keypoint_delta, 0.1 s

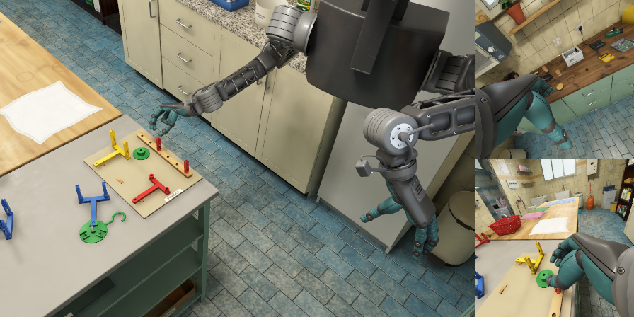R -202 1038 1126, -51 72 -48, -70 -1 72, 27, tips 15 26 124, 24 68 125, 7 68 125, -10 40 66. L 356 681 475, -10 99 -1, -78 -7 63, 96, tips 15 12 123, 21 -106 124, 4 -106 125, -13 -107 122. Base. Camera 1149, 6 72 70, 100 -8 0

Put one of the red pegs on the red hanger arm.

R501516500497500503503500496t500504500i500496500m499495500r500500501
